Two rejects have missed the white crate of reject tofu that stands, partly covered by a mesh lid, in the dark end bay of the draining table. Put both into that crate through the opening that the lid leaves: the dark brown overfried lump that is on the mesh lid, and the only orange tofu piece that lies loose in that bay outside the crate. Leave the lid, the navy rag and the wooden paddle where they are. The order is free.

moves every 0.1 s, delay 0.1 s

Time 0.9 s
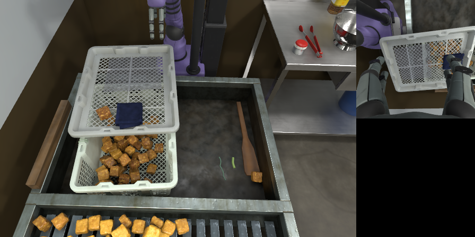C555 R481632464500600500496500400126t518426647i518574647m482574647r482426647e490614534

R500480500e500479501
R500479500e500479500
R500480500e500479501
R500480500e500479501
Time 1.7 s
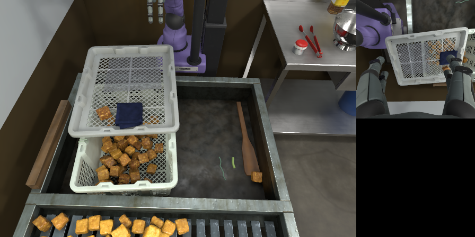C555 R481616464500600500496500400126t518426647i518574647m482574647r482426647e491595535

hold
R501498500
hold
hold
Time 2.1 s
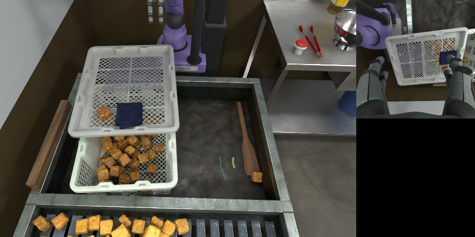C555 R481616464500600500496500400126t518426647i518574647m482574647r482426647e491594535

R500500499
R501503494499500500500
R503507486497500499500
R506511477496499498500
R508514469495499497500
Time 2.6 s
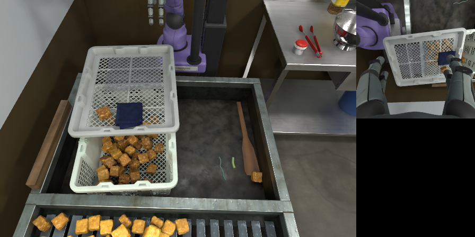C555 R482618461501600498496498400126t518426647i518574647m482574647r482426647e491595534

R512518461493500496500
R516523454491500495500
R520526447490500494500
R525529442489500492500
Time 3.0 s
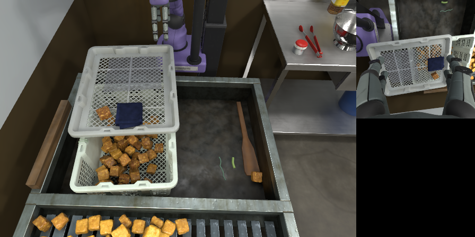C555 R487626444506599488496488401126t518426647i518574647m482574647r482426647e489598527

R531532438488501490500
R537534436487502489500
R542537434486503487500
R546538434487505485500
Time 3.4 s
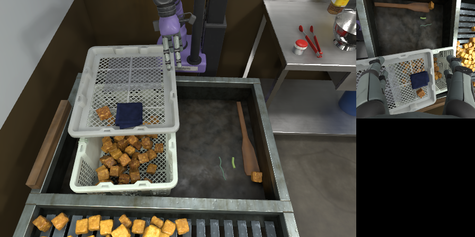C555 R500640416519594472492473404126t518426647i518574647m482574647r482426647e488604514

R550538437487506483500
R554540439488507482500
R555540443489509481500
R555541447490511480500
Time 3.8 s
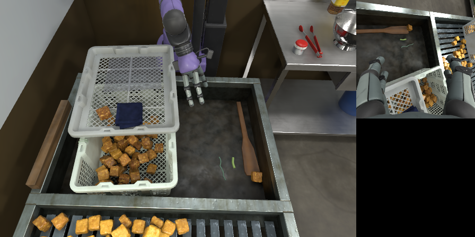C555 R522657388537581454476460412126t518426647i518574647m482574647r482426647e489615499

R553541453490512479500
R550542458492513479500e507534472
R545542463493514480500
R542542469494515480500
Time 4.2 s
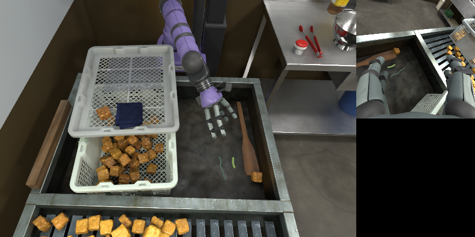C555 R545675366549561437449461423126t518426647i518574647m482574647r482426647e494629486

R537544476496515481500
R531545481497516482500
R526544486497516483500
R522543491498515485500
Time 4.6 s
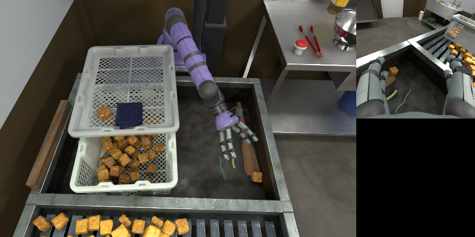C555 R563696353546541421422477442126t518426647i518574647m482574647r482426647e502649475

R517542495499515487500
R514539499499514488500e514530492
R510538502499513490500
R506533504499512492500
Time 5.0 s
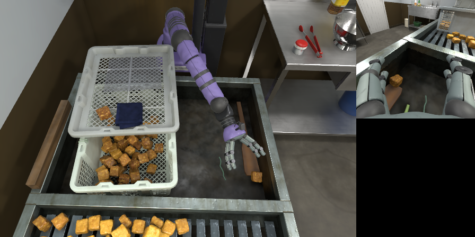C555 R570714351535531412408493462126t518426647i518574647m482574647r482426647e508662471

R505529506500510493500
R503524506500508495500
R502519505500507496500
R501513503500505497500
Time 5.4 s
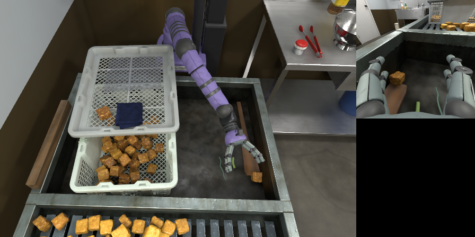C555 R571725353525528408403501474126t518426647i518574647m482574647r482426647e511669470

R500508502
R500503501500501500500
hold
hold
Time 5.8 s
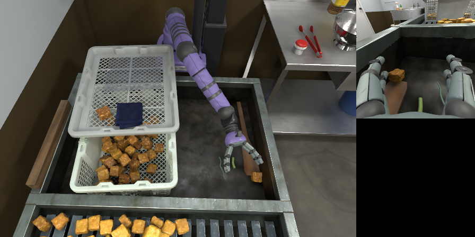C555 R571729354521528406402504479126t518426647i518574647m482574647r482426647e512672470

hold
R501503489500501500500
R501508479501502501500
R502515480
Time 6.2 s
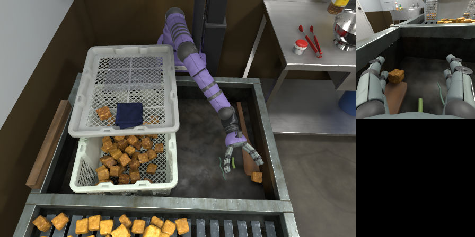C555 R571729352521528406402504480126t518426647i518574647m482574647r482426647e514674470

R501517487501501501500
R500518493
R500514499e502518500
R501507505
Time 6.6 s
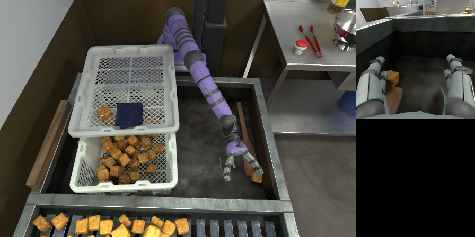C555 R572737345519530406402503481126t518426647i518574647m482574647r482426647e522686471

R501501509
R502499511501501500500
R500500511
R501500511501500500500
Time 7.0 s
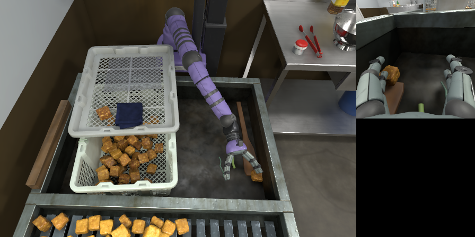C555 R572738349518530406402503482126t518426647i518574647m482574647r482426647e519684470

R501502511501500500500
R501504510
R501505510501500500500
R501507509
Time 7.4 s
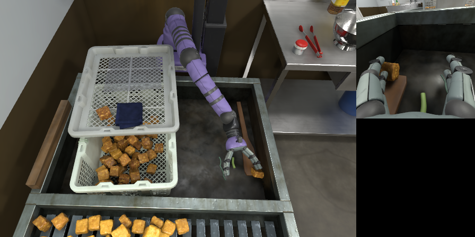C555 R573739353518531407402504482126t518426647i518574647m482574647r482426646e516680470

R501507508501501500500
R501506510
R502501512
R501498512501500500500
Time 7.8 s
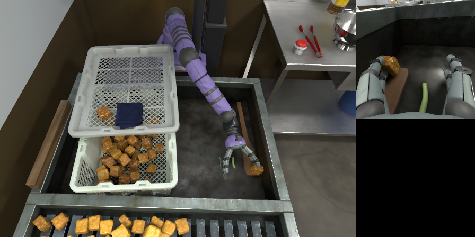C555 R573742358517533407402505483126t518426647i518574647m482574647r482426646e515679469

R501496512
R501491509
R501485506
R500481503
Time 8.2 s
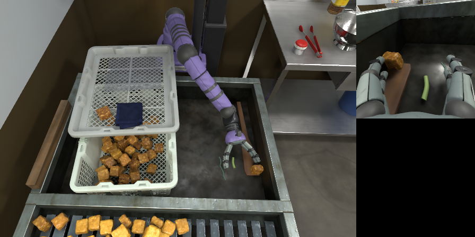C555 R574740363517533407402505483126t518426647i518574647m482574647r482426646e512674469

R499479500
R499481498
R498484497
R499491498
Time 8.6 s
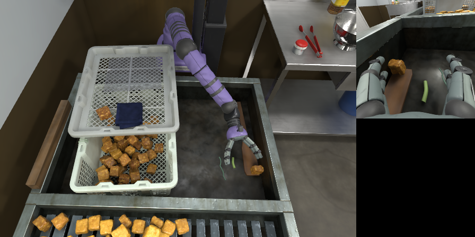C555 R573732363517533407402505483126t518426647i518574647m482574647r482426646e511667470

hold
R500500500
hold
R499500498
R499500492501500500500
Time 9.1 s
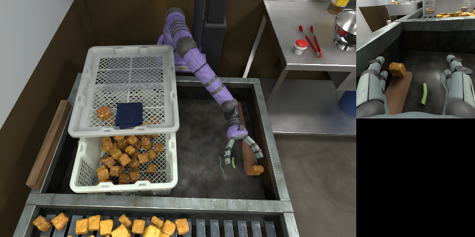C555 R573729362517533407402505483126t518426647i518574647m482574647r482426646e511666470

R498500485
R497500480502500501500
R497501479502500502500
R499505484
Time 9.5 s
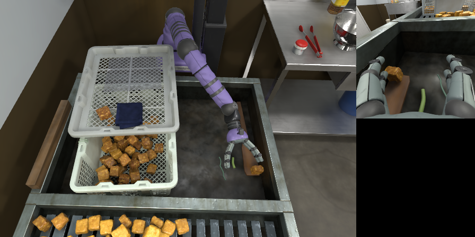C555 R572730356517535408401504484126t518426647i518574647m482574647r482426646e513669470

R499509490
R499510496501500500500
R498509499
R495505500
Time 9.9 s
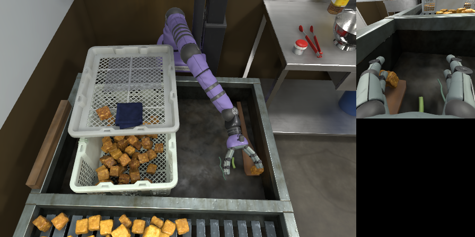C555 R571733351517537409401504483126t518426647i518574647m482574647r482426646e517675470

R491501500
R488498500
R488499500500500501500
R488501500
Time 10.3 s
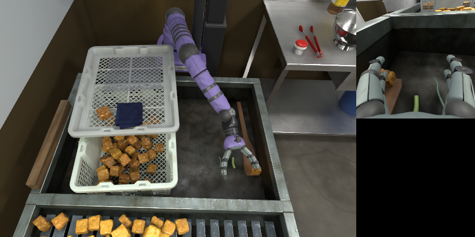C555 R568734351517537409401504483126t518426647i518574647m482574647r482425646e514674470

R488502500
R489503500501500501500
R489504500r500501501
R490506500
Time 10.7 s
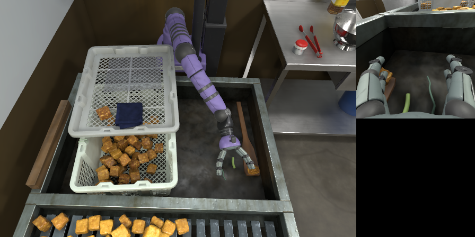C555 R563735351516538409401503484126t518426647i518574647m482574647r482426646e510673469

R490507500
R488504500
R484500499r500500499
R483498499501500500500
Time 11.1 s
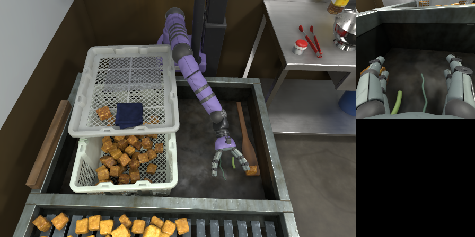C555 R558737351516538409401503484126t518426647i518574647m482574647r482426647e506673469

R484498500
R490498500r500499500
hold
hold
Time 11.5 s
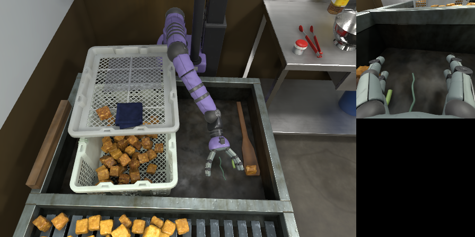C555 R551736351516539409401503484126t518426647i518574647m482574647r482426646e501671469

hold
R500489501t500503500i500497500m500497500r500503500
R503480502t500508500i500492500m500492500r500508500
R515480506500499497500t500512500i500488500m500488500r500511500
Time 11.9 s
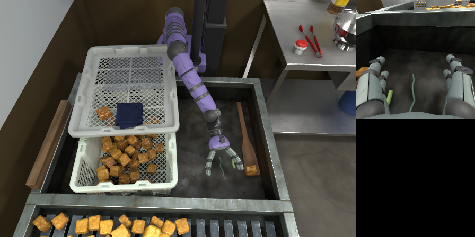C555 R552733351516539409401503484126t518428647i518572647m482572647r482428647e501670469

R530489510502497493500t500510500i500489500m500489500r500511500
R537498512502497491500t500508500i500489500m500489500r500510500
R538506513502497490500t500506500i500489500m500489500r500510500
R535511512502497491500t500505500i500489500m500489500r500510500
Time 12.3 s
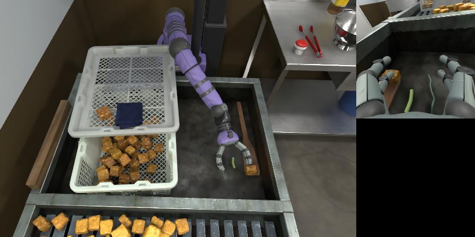C555 R565730356524539411403513480100t518441647i518557647m482557647r482442647e503667469

R531510510502497492500t500506500i500489500m500489500r500510500
R526509508501497493500t500507500i500490500m500490500r500510500
R520507506501498495500t500508500i500496500m500496500r500504500
R511504504501499497500t500508500i500496500m500496500r500504500
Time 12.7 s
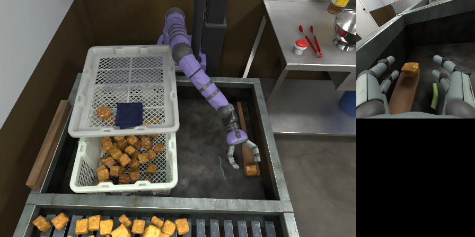C555 R578735360532538413406525477079t518449647i518544647m482544647r482454647e507673469

Rt500501500i500499500m500499500r500500499
R500500500t500505499i500485498m500485498r500515498
Rt500499500i500499500m500499500r500501500
Rt500504500r500500501
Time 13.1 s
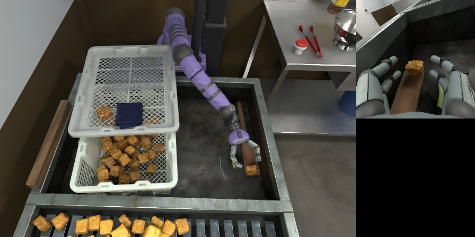C555 R580735360533538413407527476066t518455647i518537646m482537646r482461646e508675469

R501504497500501499500r500496500
R502509492501502498500i500503500m500503500r500499500
R504511490
R503509489
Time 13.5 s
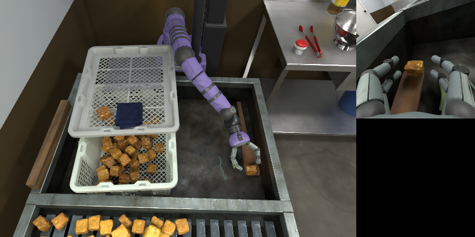C555 R580738358532538413407529478068t518458647i518542647m482542647r482458647e510677469

R503507490500501500500
R503505492
R502502495
R500500498
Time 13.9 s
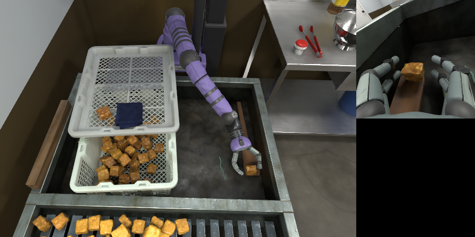C555 R582741354531538413407529479068t518458647i518542647m482542647r482458647e516683469

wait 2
Rt500502500i500499500m500499500r500502500
Rt500507500i500493500m500493500r500507500
Rt500512500i500488500m500488500r500512500
Rt500512500i500488500m500488500r500512500
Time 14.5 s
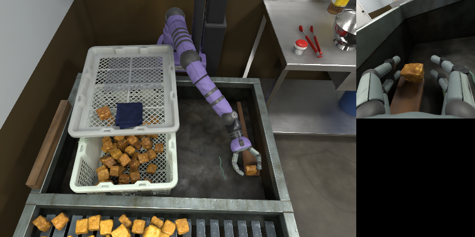C555 R582741354531538413407529479061t518462647i518539647m482539647r482462647e516684470

Rt500512500i500488500m500488500r500512500
Rt500503499i500496499m500496499r500504499
Rt500503499i500496499m500496499r500504499
Rt500503500i500496500m500495500r500504500
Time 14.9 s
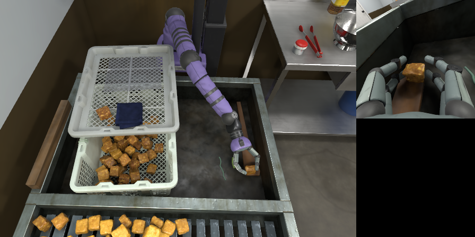C555 R582741354531538413407529479038t518473646i518527646m482528647r482472647e516684470

Rt500502500i500497500m500497500r500503500
Rt500501500m500497500
Rt500502500i500498500m500496500r500504500
Ri500497500m500496499r500504499
Rt500501500i500499500m500498499r500502499
Rt500501500i500498500m500496499r500504499
Rt500501500m500495499r500504499
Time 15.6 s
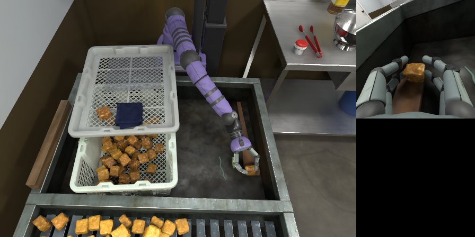C555 R582741354531538413407529479028t518478646i518522646m482526647r482474647e516684470

Rt500500501i500501500m500496500r500504500
Rt500501499i500498499m500497499r500503499
Rt500499500i500501500m500497500r500504500
Rr500505500
Rm500496500r500505500
Rm500495499r500506499
hold
Rm500494498
Rr500505499
Rm500494498r500506499
hold
Rm500494499
hold
Rr500505498
R500497501
R500493502r500505498
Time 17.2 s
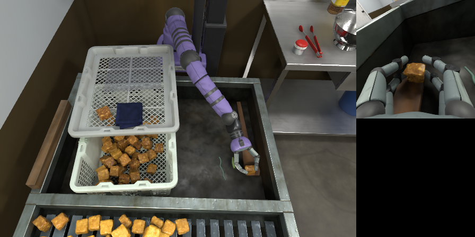C555 R582741354531538413407529479029t518477647i518522646m482523647r482477647e516684470

R499487504
R498484505
R497481506
R497481507r500504499
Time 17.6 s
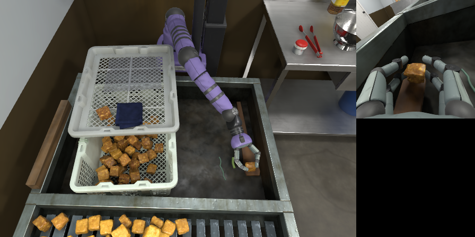C555 R581735356531538413407529479029t518477647i518522646m482523647r482478646e514678469

R498486505
R499494502
hold
hold
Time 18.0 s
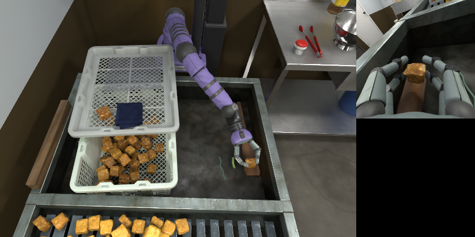C555 R581730358531538413407529479029t518477647i518522646m482522647r482478646e511672469

hold
Rr500503499
R497497501r500503500
R489492504500501500500
R480485506501503501500
R472479509501504501500
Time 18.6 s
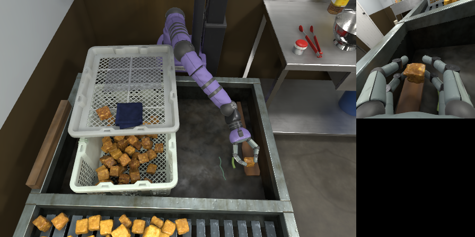C555 R577728359530538413406529480029t518477647i518522646m482522647r482477647e509670469

R467474511501505500500
R461471511501506500500
R459469510502506501500
R458468509502507501500r500504499
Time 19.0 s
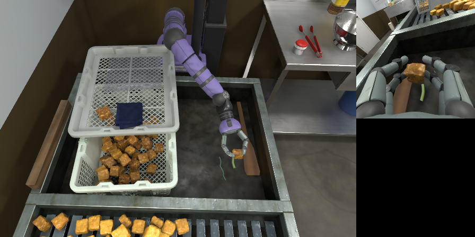C555 R562716363523540411405528488029t518477647i518522646m482522647r482477647e498656472

R458469508502507500500m500496498
R457470506502507500500
R455470502502508500500
R456471498502509500500m500497499
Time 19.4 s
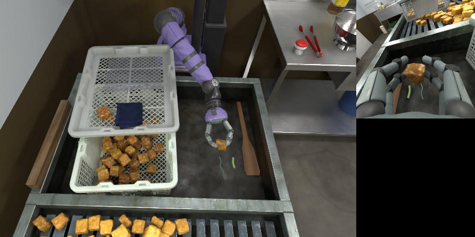C555 R542703366513542410404528500029t518477647i518522646m482522646r482477647e488640479

R456473493503509500500
R455475488504509500500r500504498
R454478484505510500500m500497500
R455481479507511500500
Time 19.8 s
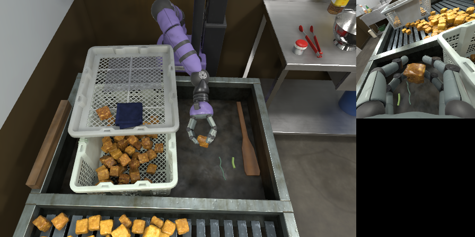C555 R522691363501547412405528514029t518477647i518522646m482522646r482478646e485630486

R456484476508511500500m500497500
R455489475508511500500
R454494475508511500500
R453498476507511500500r500503500
